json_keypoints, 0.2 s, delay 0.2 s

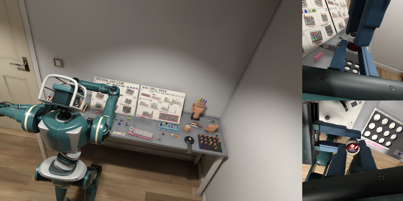R 374 67 219, 0 0 -100, 62 -78 0, 24. L 375 66 187, 25 -97 0, -97 -25 1, 23. Base. Camera -845 -467 1369, 78 -3 -63, 9 -98 16
{"right": {"points": [374.2, 66.7, 339.5, 360.7, 84.3, 219.5, 388.2, 49.5, 219.5]}, "left": {"points": [344.5, 182.4, 186.6, 354.1, 60.9, 187.4, 395.3, 71.6, 186.8]}, "base": [0.0, 0.0, 0.000]}

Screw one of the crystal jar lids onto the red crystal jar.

{"right": {"points": [374.6, 66.7, 339.0, 377.0, 76.7, 219.0, 372.4, 56.8, 219.0]}, "left": {"points": [344.0, 182.5, 187.4, 364.8, 63.9, 187.8, 384.3, 69.0, 187.6]}, "base": [-0.2, -0.2, 0.000]}
